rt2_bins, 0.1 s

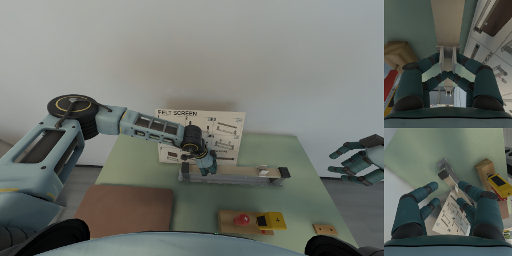R 302 -430 310, 10 14 -98, -82 57 0, 35, tips 18 -25 131, 19 26 132, -19 25 131, -19 -25 131. L 353 -70 134, -2 -39 -92, 100 -2 -2, 21, tips 18 18 130, 19 -19 131, -19 -6 126, -19 6 126. Base. Camera 129 1 678, 63 3 -78, 5 -100 0

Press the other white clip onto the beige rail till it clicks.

0 128 128 128 128 128 128 176 128 128 128 128 128 128 128 128 128 128 128 128 128 128 128 128 128 128 199 128 130 128 128 126 128 128 126 128 128 129 128 128 128 128
